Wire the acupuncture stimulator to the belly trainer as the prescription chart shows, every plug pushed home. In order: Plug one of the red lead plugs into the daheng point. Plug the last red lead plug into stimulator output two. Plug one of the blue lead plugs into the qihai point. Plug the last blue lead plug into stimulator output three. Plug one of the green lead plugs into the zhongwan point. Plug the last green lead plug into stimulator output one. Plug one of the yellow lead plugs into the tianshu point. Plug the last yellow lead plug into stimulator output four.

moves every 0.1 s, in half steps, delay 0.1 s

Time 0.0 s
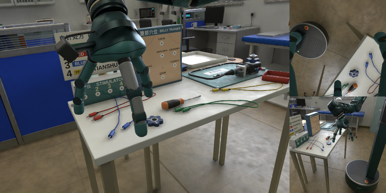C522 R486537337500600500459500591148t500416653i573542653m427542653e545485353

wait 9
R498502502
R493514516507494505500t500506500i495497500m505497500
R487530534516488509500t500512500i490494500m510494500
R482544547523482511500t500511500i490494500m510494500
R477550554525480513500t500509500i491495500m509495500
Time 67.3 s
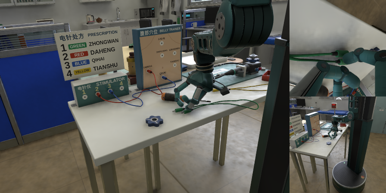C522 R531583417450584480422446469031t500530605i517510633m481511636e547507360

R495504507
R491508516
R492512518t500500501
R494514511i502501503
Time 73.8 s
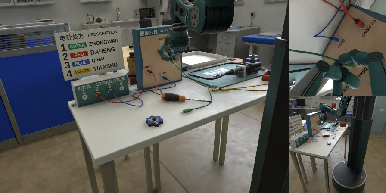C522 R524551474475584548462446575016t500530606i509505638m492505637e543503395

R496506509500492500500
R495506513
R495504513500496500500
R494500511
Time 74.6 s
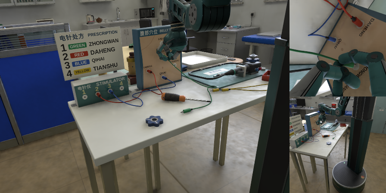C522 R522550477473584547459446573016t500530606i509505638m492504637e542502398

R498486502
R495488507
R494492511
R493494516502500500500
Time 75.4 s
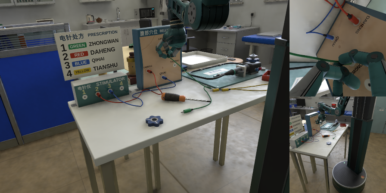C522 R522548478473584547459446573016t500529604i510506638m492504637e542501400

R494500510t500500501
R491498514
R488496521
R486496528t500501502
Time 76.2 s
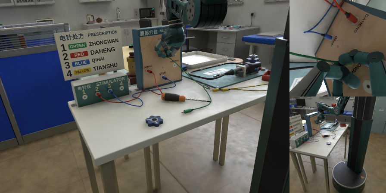C522 R521549480474585546459447574016t500529604i509505636m492504636e540500403

R490494519
R497496507t500500501
R497496505
R497496503
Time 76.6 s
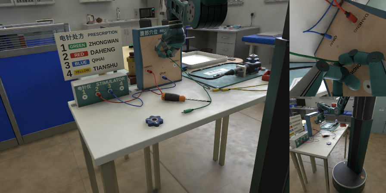C522 R521549480473584547459446573016t500529604i509505637m492505636e541501401

Rt500500502
hold
Rt500489514i497498499m502499500
Rt500463529i502501499m496502500
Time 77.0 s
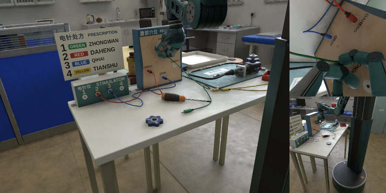C522 R521548480473584547459446573016t500529607i509505637m492505637e541501401

R497496505t500459526i507504498m490506499
R497490505507500503500t500463516i511506498m486508498
R500480498514500507500t500472509i510506498m488507498
R514466472517500511500t500477505i506504500m494503500
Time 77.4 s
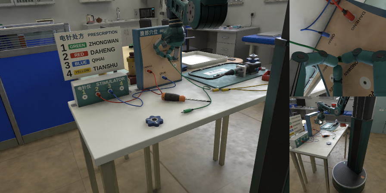C522 R521546481472582550460443572018t500488633i517510636m482510636e541501401

R527454447519496512500t500483504i501501501m500500501
R533474427514484509500t500495501i499499501m503498501
R529508420507470505500t500506500
R524530423500464500500t500509499
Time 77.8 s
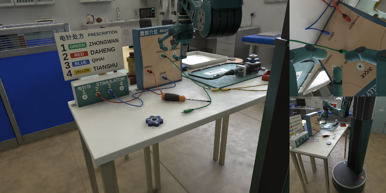C522 R526541467461574555457433560032t500472638i520511636m481511636e546506384

R517536431497462497500
R514536435495462495500
R517536437495462495500
R517536437494462493500
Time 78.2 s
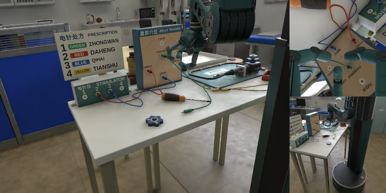C522 R529548455451576542442435550028t500478637i519511636m481511636e547507376

R515536437496462493500
R513534440496462493500
R512536442496462493500
R512536442497460495500
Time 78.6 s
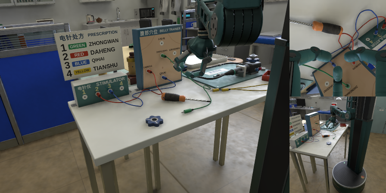C522 R532556440445580524426440531027t500478637i519511636m481511636e547508366

R514536442499460494500
R512536442499462494500
R512538442499462494500
R512536444499462496500
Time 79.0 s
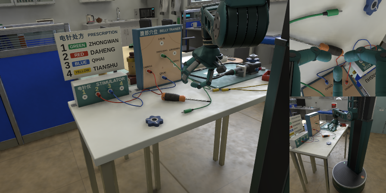C522 R535563429443582509419443513027t500478637i519511636m481511636e547507361

R510534444501464496500
R508530451501468496500
R508526461501474496500
R505514478500486498500
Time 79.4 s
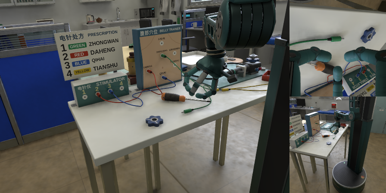C522 R537570417446584494417445490027t500478637i519511636m481511636e545506353

hold
R500500500
hold
Rt500506505
Rt500508508
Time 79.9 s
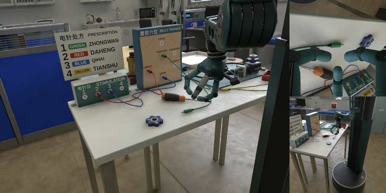C522 R537571416446584493417445489027t500478637i519511636m481511636e545506353

Rt500514500
Rt500522488
Rt500522487
Rt500520485
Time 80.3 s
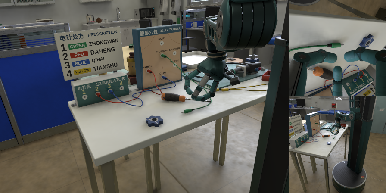C522 R537571416446584493417445489014t500498635i519511636m481511636e545506353

Rt500518484
Rt500516483
Rt500514484
Rt500511488
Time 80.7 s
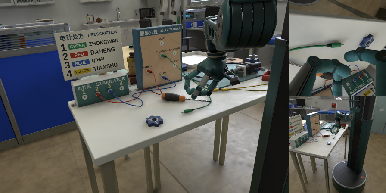C522 R537571416446584493417445489026t500521616i519511636m481511636e545506353

hold
hold
R500524500
R502546498500502498500
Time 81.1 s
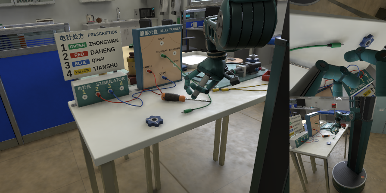C522 R537571416446584493417445489032t500529606i519511636m481511636e545506353

R502556498500504498500
R502550500
R500540500
R500528500502502500500
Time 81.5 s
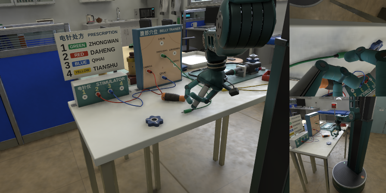C522 R538582416446584493416446490032t500529606i519511636m481511636e546507355

hold
R500504498t500500499
hold
hold
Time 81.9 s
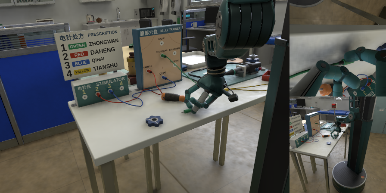C522 R537585416446584495416446491032t500529606i519511636m481511636e546507355

Rt500500501i493496502m507496502
hold
Ri491495499m509495499
Ri490494497m510494496
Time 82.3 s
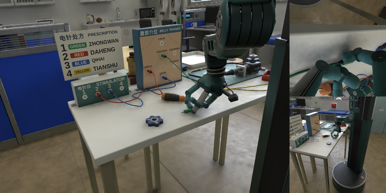C522 R537584416446584495416446491023t500529606i513508638m487508638e546506354

Ri489494495m511494494
Rt500500499i489494495m511494494
Rt500500498i489494494m511494493
Ri489494493m511494492
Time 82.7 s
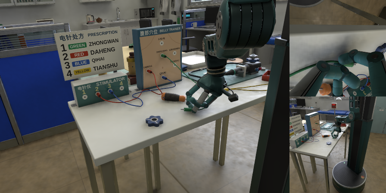C522 R537584415446584495416446491016t500529605i509505637m492505636e546506354

hold
hold
R498484502498500502500t500500501
R495464507497500505500t500500502
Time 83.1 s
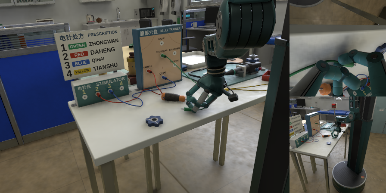C522 R537584415446584495416446491016t500529604i509505637m492505636e546506354

R490440512498502509500
R483422514499504513500
R470408513499508515500
R458404513499512515500
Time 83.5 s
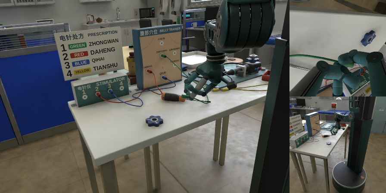C522 R534568418440580496421440494016t500529606i509505637m492505636e545507354

R439414511499518513500
R422426509500524510500
R406448502500530508500
R397468498499536506500
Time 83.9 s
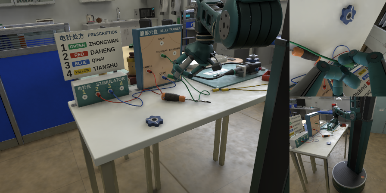C522 R518553420435576506425435507016t500530606i509505637m492505636e549506353

R392488495498538502500
R392498495500540500500
R395506497500540498500
R397512498498540498500
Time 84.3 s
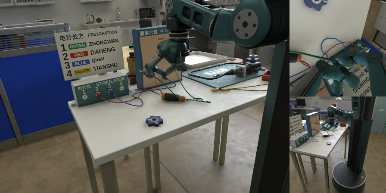C522 R496551420440576524429435527016t500529606i509505637m492505636e555506357

R400516500497538497500
R400520500497538497500
R402524499495538495500
R404528501495538495500
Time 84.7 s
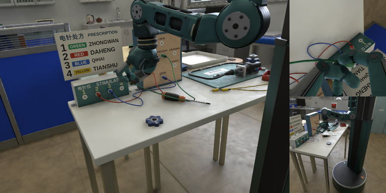C522 R476555420451578538437438547016t500529606i509505637m492505636e547508368

R406530502492538493500
R407534504490538494500
R406540512490536492500
R408548518488534492500
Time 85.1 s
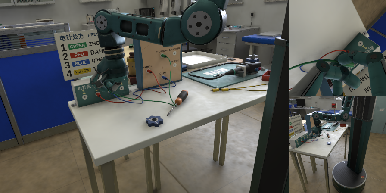C522 R457563421466583545450444566016t500530606i509505637m492505636e527505378

R424548525489526494500
R441548527489518494500
R455544530489514494500
R466540530491508496500
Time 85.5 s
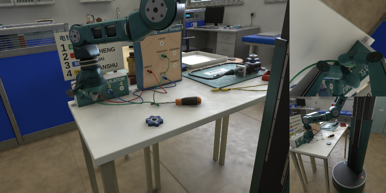C522 R443573427477587543459452577016t500529606i509505637m492505637e506494388

R481532525493504495500
R495518513
hold
hold
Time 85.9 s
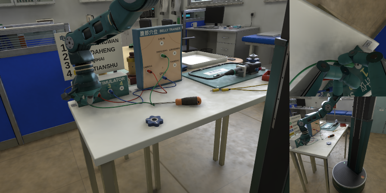C522 R440577430480589541459455579016t500530606i509505637m492505637e497486394

hold
hold
hold
hold
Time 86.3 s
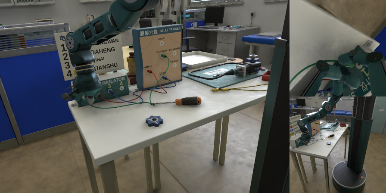C522 R441577430480589540459455579016t500530606i509505637m492505637e497486394

Re511520495
R500498500e517540492
Re520550489
Re519550492
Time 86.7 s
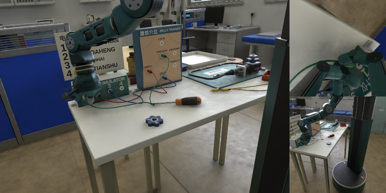C522 R441577430480589540459455579016t500529606i509505637m492505637e500493393

Re517550492
Re513548493
Re509542496
R500502500e507534496
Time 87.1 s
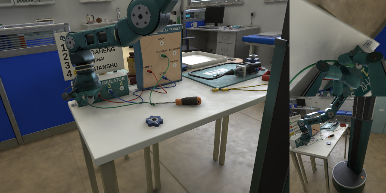C522 R441577430479589540459455579016t500530606i509505637m492505637e502503391

Re504522499
hold
hold
hold
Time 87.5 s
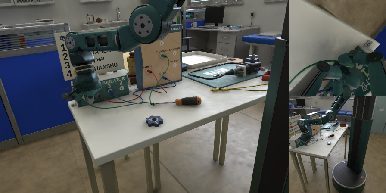C522 R441577430480589540459455579016t500529606i509505637m492505637e503506391

hold
R497502505
R496504511500498502500
R495504513
R495502513
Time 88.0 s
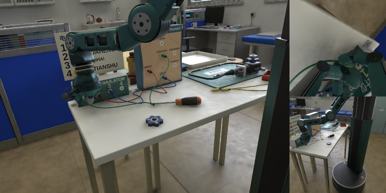C522 R440577432479589540459454579016t500530606i509505637m492505637e502504392

R494500511
R496498509
R497494505
R497492505
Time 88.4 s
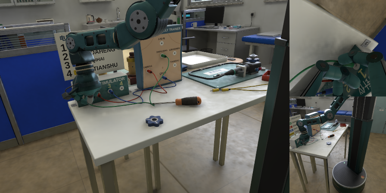C522 R439577434479589540459454579016t500529606i509505637m492505636e501503394

R495494507
R494496511
R491496516500500500500t500499498
R489496523
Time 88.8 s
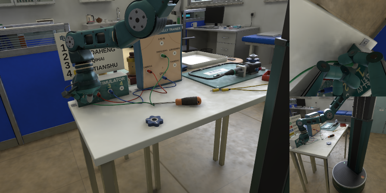C522 R439576434479589540458455579016t500529606i508505637m492505636e499502395

R485496526t500500499
R484498528
R481496535t500501501
R483498534t500500501
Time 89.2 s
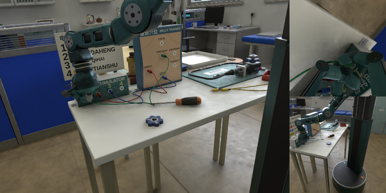C522 R438576436479590539458456579015t500529605i508505636m492505636e496498397

R483496536
R483496533
R490496521
R496496509
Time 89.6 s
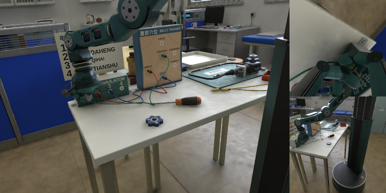C522 R438576437480590539457456579015t500529606i508505635m492505635e496497398

R497498507500502502500
R497498507
R497498507
hold
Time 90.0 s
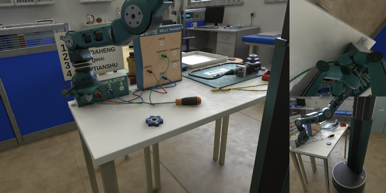C522 R438576436479589540459455579016t500529606i508505636m492505636e498500396

Rt500489513i498499500m502499500
Rt500463529i503502500m496502500
Rt500454528i509505500m490506500
Rt500459518i515509499m484509499
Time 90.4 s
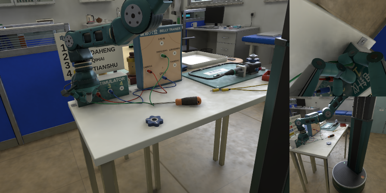C522 R438576436479589540459455579005t500509625i510506636m490506636e498500396

Rt500464510i520512498m481511499
Rt500469508i515509500m487507500
Rt500471506i506503501m495503501
Rt500476505i499499501m501500501
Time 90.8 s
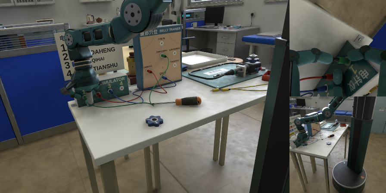C522 R437575438478589540459454579045t500473634i529517635m472516636e497499397

Rt500485502
Rt500507499
Rt500514499
Rt500514499
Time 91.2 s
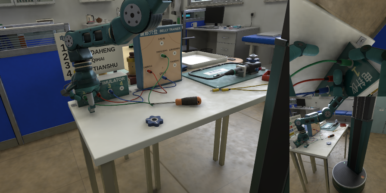C522 R437576437479589540459455579052t500459638i527515636m473515637e498500396

R500496500
R503482495502500502500
R510468490507504503500
R527458474511512504500
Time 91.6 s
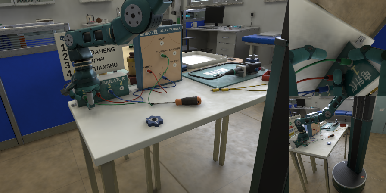C522 R438574437478589541459454579045t500469637i526515636m473515637e500503394

R542452460513518505500
R558460456513526505500
R565472461511534506500
R565486471509538502500t500501500
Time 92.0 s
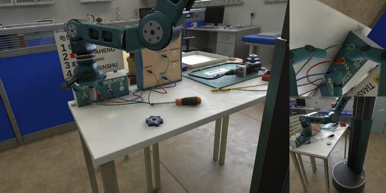C522 R447565430482584551473446579045t500469637i526515636m473515637e514513384

R561492480506538501500
R559496489504538499500
R558496491502540500500
R558496495502540500500
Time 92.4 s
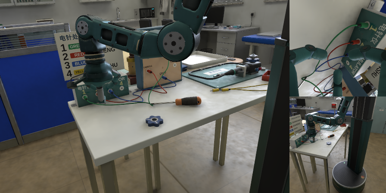C522 R460563426496582558496442582044t500470637i526515636m473515637e522517380

R557498498502538500500
R557500500502538500500
R555500500500538500500
R553500501500538500500
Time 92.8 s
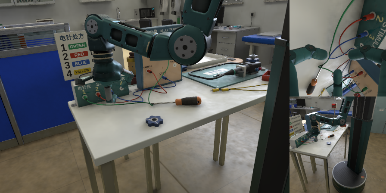C522 R473563425512581557518441579044t500470637i526515636m473515637e528519378

R554500502500540500500
R554500502500540500500
R554502504500538498500
R554502504498538500500
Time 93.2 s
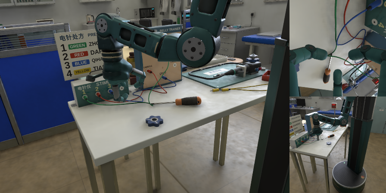C522 R484563426528581551540442571044t500470637i526515636m473515637e532520377

R555500506498538500500
R555500506498538500500
R553502507498538502500
R553502507498538502500
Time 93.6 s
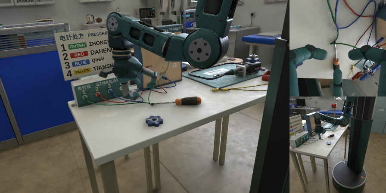C522 R496563427540582540558443558044t500470637i526515636m473515637e536520376

R555504508497538503500
R554502511497538503500
R554504511499538504500
R554504511499538504500
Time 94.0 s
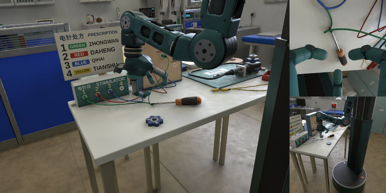C522 R508564428547584526573446541044t500470637i526515636m473515637e540521375

R554504511497538507500
R554502511497536507500
R554504511499536506500
R548504512499532506500
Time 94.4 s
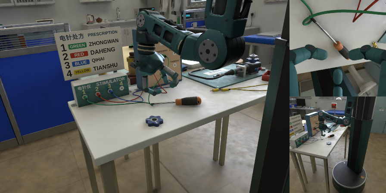C522 R519565430548587512584451521044t500470637i526515636m473515637e543521374

R539504512499526504500
R524502507500516502500
hold
R502500500500502500500
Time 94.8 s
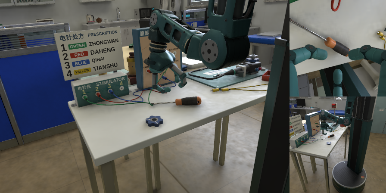C522 R526565431547588504588453507044t500470637i526515636m473515637e544521374

hold
Rt500500502
Rt500512505
Rt500510507
